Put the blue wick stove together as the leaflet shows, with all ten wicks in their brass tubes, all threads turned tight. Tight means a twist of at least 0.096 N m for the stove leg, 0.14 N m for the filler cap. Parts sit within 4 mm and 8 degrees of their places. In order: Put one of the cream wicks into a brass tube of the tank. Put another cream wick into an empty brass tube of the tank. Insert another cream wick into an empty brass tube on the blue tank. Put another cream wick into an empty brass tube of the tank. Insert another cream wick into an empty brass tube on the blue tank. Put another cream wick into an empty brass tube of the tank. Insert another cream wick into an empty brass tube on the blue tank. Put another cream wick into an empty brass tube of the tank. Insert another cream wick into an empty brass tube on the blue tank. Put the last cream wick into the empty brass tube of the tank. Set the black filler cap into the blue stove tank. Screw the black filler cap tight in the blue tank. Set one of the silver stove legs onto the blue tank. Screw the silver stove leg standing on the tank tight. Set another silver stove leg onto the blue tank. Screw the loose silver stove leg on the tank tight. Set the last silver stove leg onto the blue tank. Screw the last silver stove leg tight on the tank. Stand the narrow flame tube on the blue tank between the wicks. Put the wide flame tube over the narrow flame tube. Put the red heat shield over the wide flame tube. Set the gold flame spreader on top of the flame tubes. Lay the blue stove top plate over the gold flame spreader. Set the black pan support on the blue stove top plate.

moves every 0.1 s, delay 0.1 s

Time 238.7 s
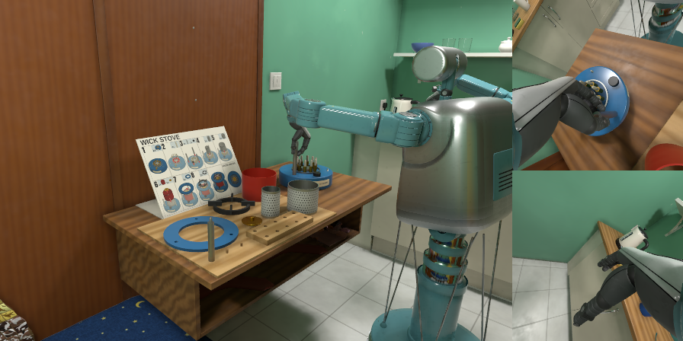C516 R723561716500600500488500599096t515488623i521606624m504606625e778539647 L545590634466593484416463460013t516469624i521442625m504441625e547539565

L499500496499556501500e506499512
L498500497500556501500t498488496m501506497e505498510
L497500497500556501500
L497500498500556501500
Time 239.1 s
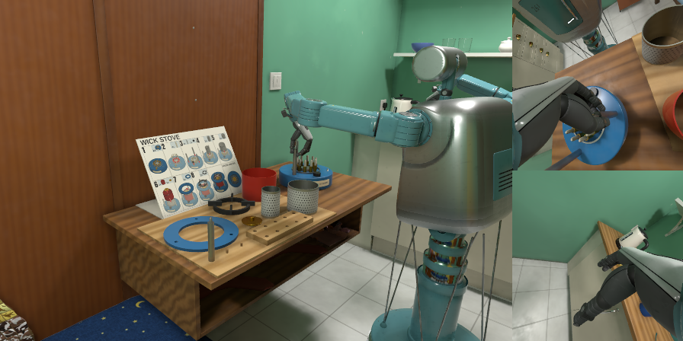C516 R723561716500600500488500599096t515488623i521606624m504606625e778539647 L545590633466593514413463534013t516469625i521442625m504440625e549539570

L496500499499555501500e502498503
L497500499500545502500e500496501
L498500500500533502500t494488496
L498500500500518501500t492489497
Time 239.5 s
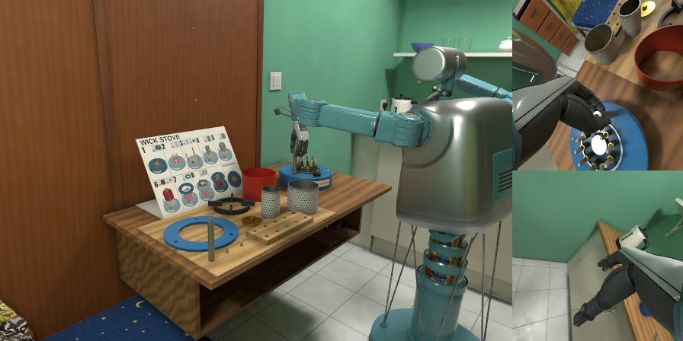C516 R723561716500600500488500599096t515488623i521606624m504606625e778539647 L544590633485593534460463584012t520468624i521441625m504441625e550539570

L499500501500507501500
Lt490489497i500508497
hold
Lt493492497i500506498m500504498
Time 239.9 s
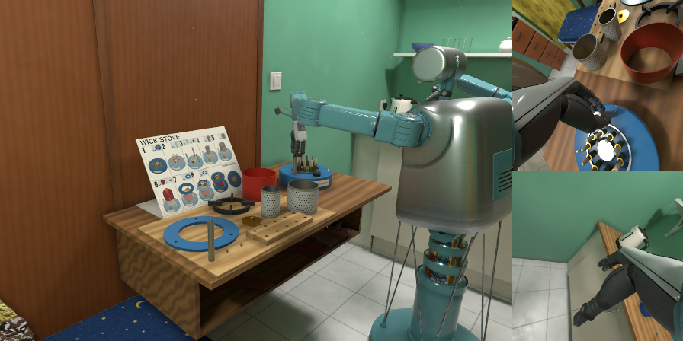C516 R723561716500600500488500599096t515488623i521606624m504606625e778539647 L544590633491593536474463589012t520468624i521442625m504441625e550539570

Lt498497499i500501500m500502499
L501500501t501501500i499499500m500499500
Lt500501500i499498500
Lt500502500i500497500m500498500
Lt499503500i500497500m500497500
Lt498506500i500493500m500493500
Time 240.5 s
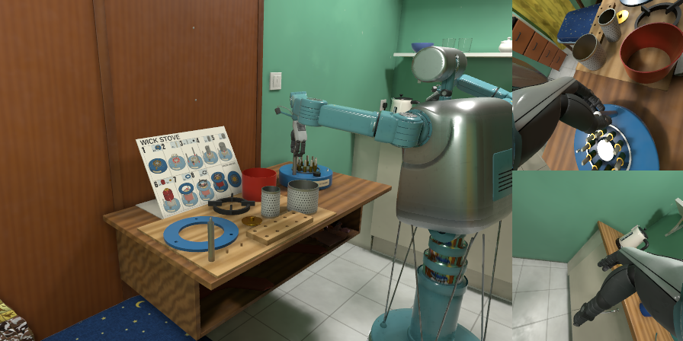C516 R723561716500600500488500599096t515488623i521606624m504606625e778539647 L544590633491593536474463589015t521470624i521439625m504440625e550539570

Lt497508500i500488500m500491501
Lt496505500i500491500
Li500496500
Lm500498500
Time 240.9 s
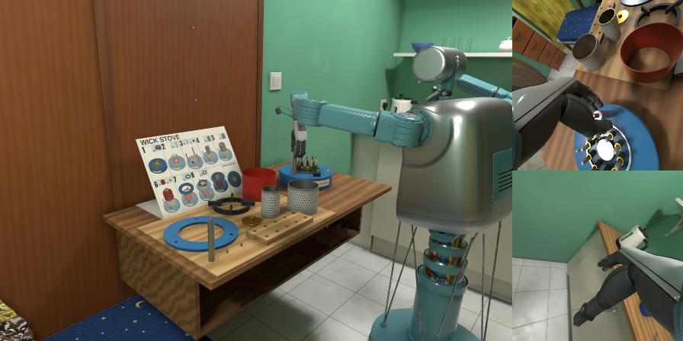C516 R723561716500600500488500599096t515488623i521606624m504606625e778539647 L544590633490593536474462589032t518477624i521429625m504431625e550539570

Lt499500500i500501500
L500500500499498500500t499500500
L501500500498488502500
L502500501496476503500
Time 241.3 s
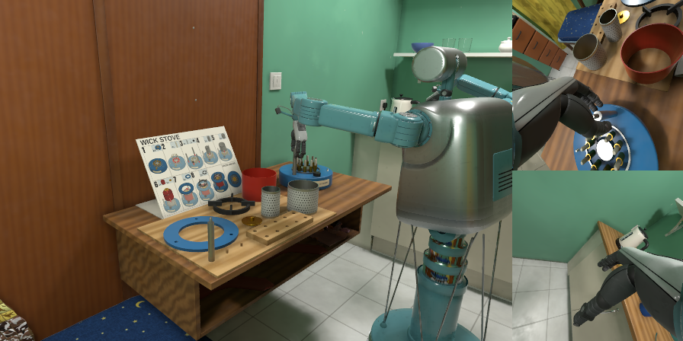C516 R723561716500600500488500599096t515488623i521606624m504606625e778539647 L544590633489593535472463589033t516477624i521429625m504429625e550539571

L503500503494462503500e509498516
L504500504492451503500
L503500505490446503500
L502501505489445501500
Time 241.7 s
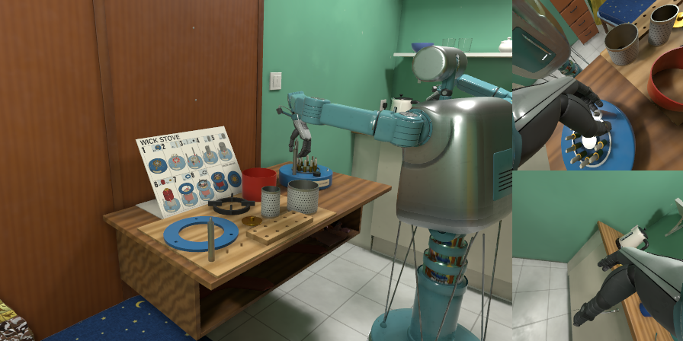C516 R723561716500600500488500599096t515488623i521606624m504606625e778539647 L544590634469594513427468561033t515477624i521429625m504429625e553539576

L500500506489445498500
L498500505490445496500
L497500504491446495500
L496500503492446494500
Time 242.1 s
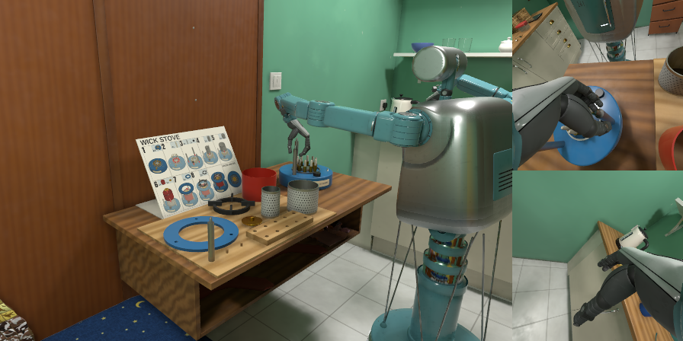C516 R723561716500600500488500599096t515488623i521606624m504606625e778539647 L545590634479594474403476493033t515477624i521429625m504429625e560542586

L494500502493446492500e487503483
L493501501495446491500
L493501499497446490500
L494500498500446489500
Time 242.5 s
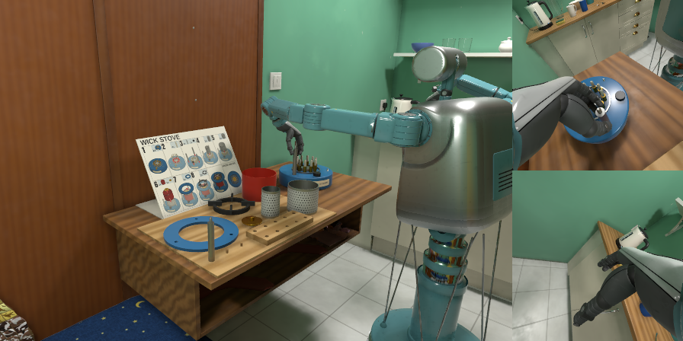C516 R723561716500600500488500599096t515488623i521606624m504606625e778539647 L544591635517591463434483427033t515477624i521429625m504429625e555544580

L495500496502446489500e470505425
L496500495504446490500e478502423
L498501493506446491500e487500423
L499501492507448492500e495495431
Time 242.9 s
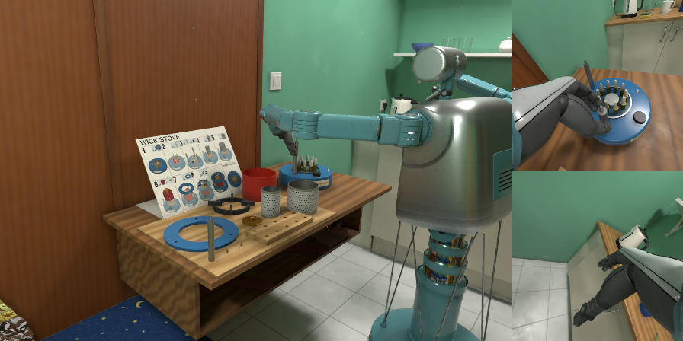C516 R723561716500600500488500599096t515488623i521606624m504606625e778539647 L543591635550587493504490401033t515477624i521429625m504429625e543547551

L501500493507457494500e501490447
L503500495507467496500
L503500496506472497500
L502501496506473497500t500496500i500504500m500504500
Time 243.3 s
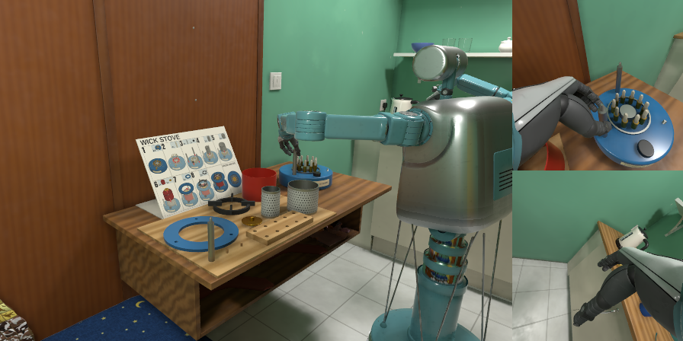C516 R723561716500600500488500599096t515488623i521606624m504606625e778538647 L543591634548582532559497419033t515477624i521429625m504429625e542544528

L502500497506473497500t500495500i500505500m500505500
L502500498505477498500t500495500i500505500m500505500
L501499500503486499500t500496500i500505500m500505500
Lt500496500i500505500m500505500
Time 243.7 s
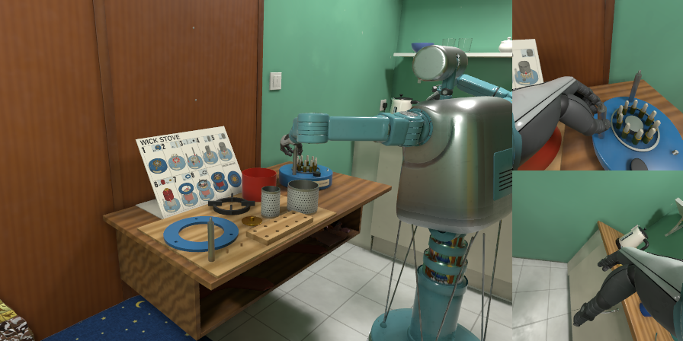C516 R723561716500600500488500599096t515488623i521606624m504606625e778538647 L544591633536577552583499444023t516472624i521434625m504434625e543545522

L499500500t500496500i500505500m500505500
Lt500496500i500506500m500506500
Lt499496500i500506500m500506500
Lt499501500i500501500m500506500
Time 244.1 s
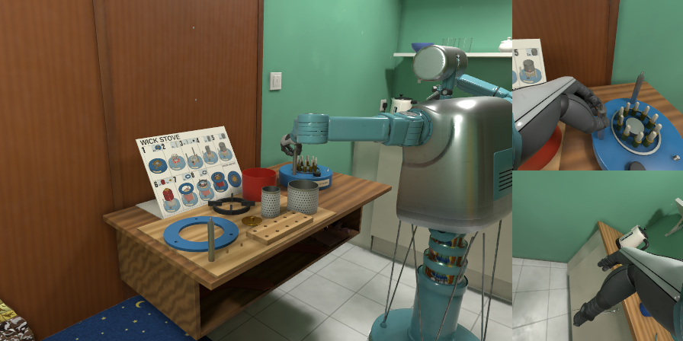C516 R723561716500600500488500599096t515488623i521606624m504606625e778538647 L543590633535577554584500445014t516469625i521440626m504440626e543545521

Lt501487496i500509497m501504498
Lt503469487i499520491m501509495
Lt506456475i498529484m501514491
Lt506456474i498530483m501515491
L500500500500501500500t506456475m501516492
L499499500500505500500m501517492
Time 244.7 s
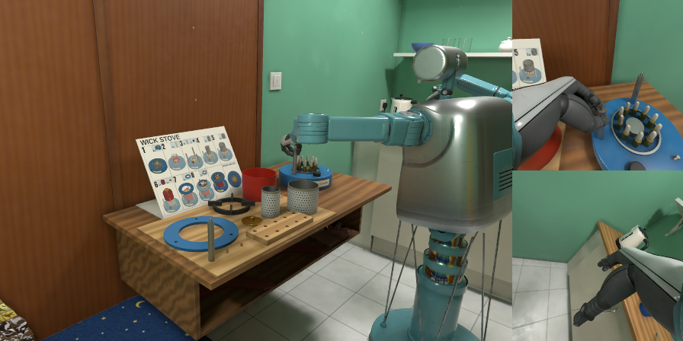C516 R723561716500600500488500599096t515488623i521606624m504606625e778538647 L544591633535577553584500445010t516466624i521442625m505442625e543545522

L499500501500511500500i498530484
L498500501500517500500m499517491
L498500502500520500500
L498500502500522500500
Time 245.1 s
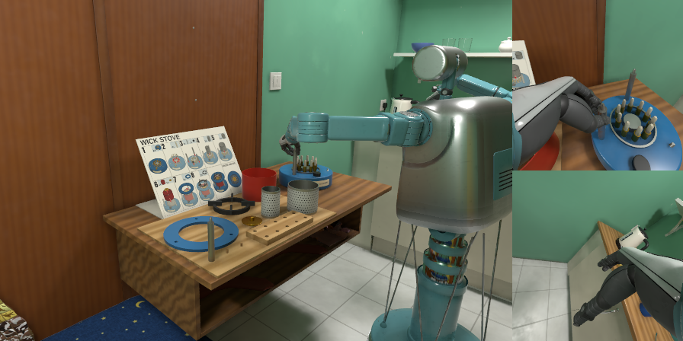C516 R723561716500600500488500599096t515488623i521606624m504606625e778538647 L543591634544577546572500431010t518467624i521442625m504443625e543544522

L498500501500522500500t504455473m502514492
L498500501500522499500
L498500502500523499500
L499499502500523499500
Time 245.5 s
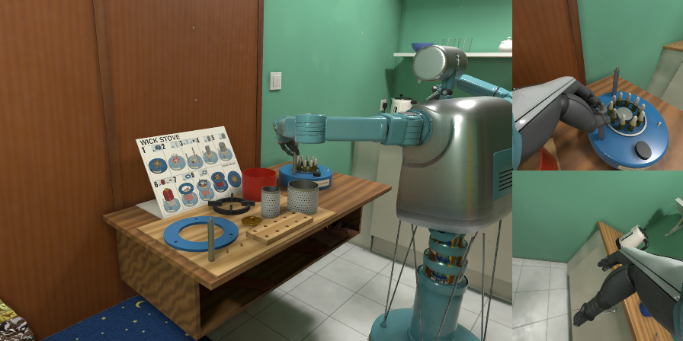C516 R723561716500600500488500599096t515488623i521606624m504606625e778538647 L543591634556577530547500412009t519467624i521443625m504443624e542546527

L499499502500523499500
L500499502500523499500
L500498501500522500500t500454473i498527485m501513495
L499498500500518500500
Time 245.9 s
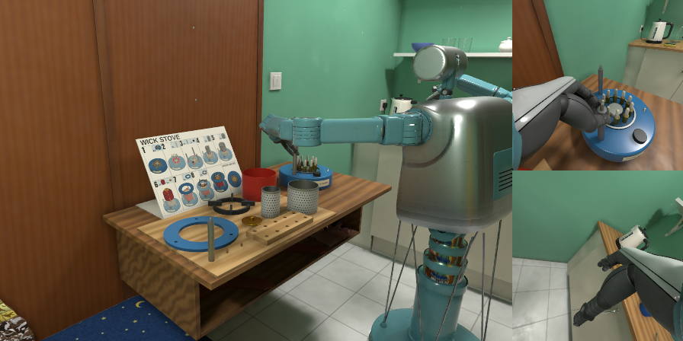C516 R723561716500600500488500599096t515488623i521606624m504606625e778538647 L543591635563577511516500401008t521467624i521444625m504444623e541550537

L498498500500512499500t499455474
L498498499499506499500
hold
hold
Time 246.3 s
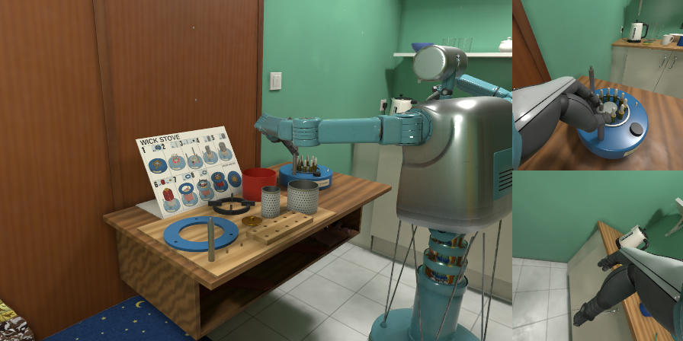C516 R723561716500600500488500599096t515488623i521606624m504606625e778538647 L544591635564577502502501400008t521467624i522445624m506444624e542552545

Lt498469486i498517492m499509496
Lt499492498i500504499m500502500
Lt500501500i501500500m500499500
Li503499500m501499500
Lt500501499i501499499m501498499
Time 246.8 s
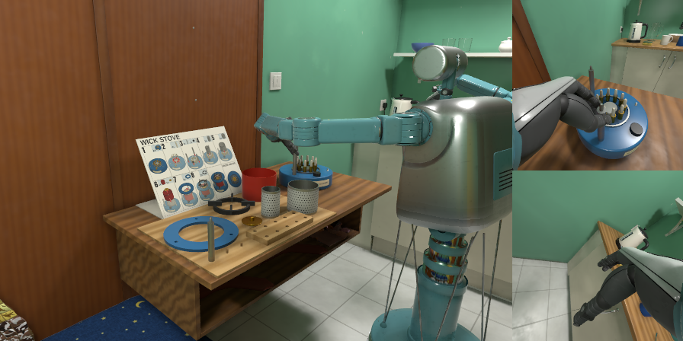C516 R723561716500600500488500599096t515488623i521606624m504606625e778538647 L543591635564577502502501400011t521468625i521443625m505442625e542552546

Lt500502499i500499499m501498499
Lt498506500i500495500m500493500
Lt496510500i499488500m499487501
Lt495507500i499488500m498490501
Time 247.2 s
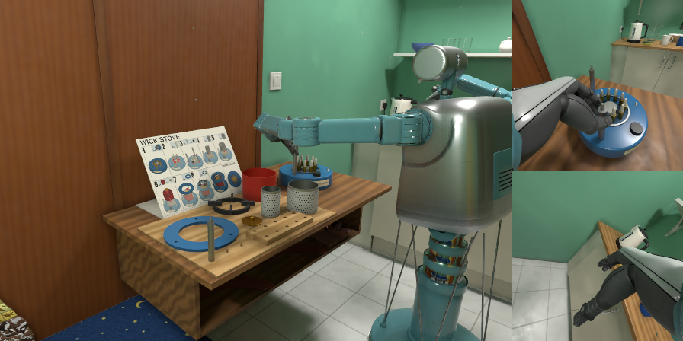C516 R723561716500600500488500599096t515488623i521606624m504606625e778538647 L543590634564576501502500400018t521471624i522439625m506438624e542552546

Lt496503500i499493500m498496501
Lt497500500i500499500
hold
hold
hold
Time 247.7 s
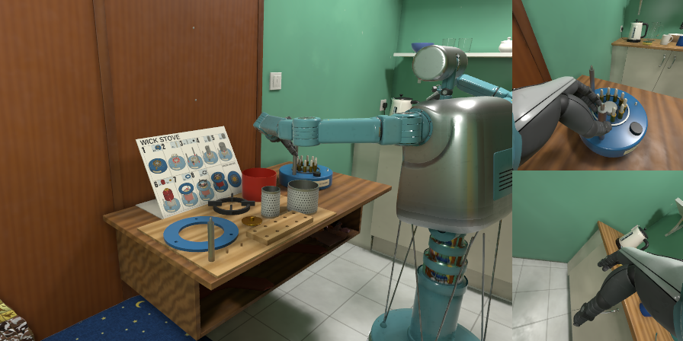C516 R723561716500600500488500599096t515488623i521606624m504606625e778538647 L543590634564576501502500400034t515478624i521429625m504430625e542552546

L500491500
L500482500
L500471500m500499500e499485499
L500466500t500498500i500501500m500501500e500482498
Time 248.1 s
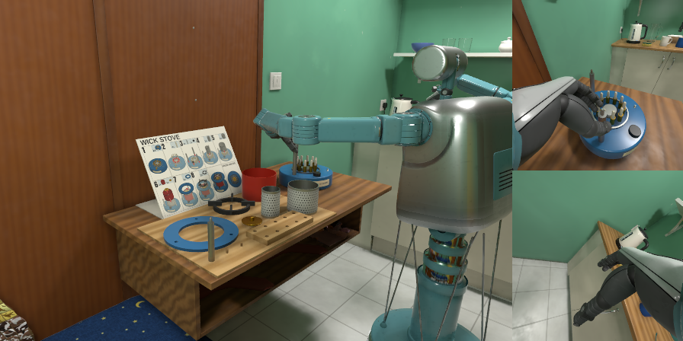C516 R723561716500600500488500599096t515488623i521606624m504606625e778538647 L543585634564576501502500400033t515478624i521429625m504430625e542550546

L499471497500496502500t500496499m500502499
L498480493500490504500t501488498i500506499m500505499
L494486485499486505500t500498500i500500501m500501500
L491487476499484506500t500492498i500505499m500503499
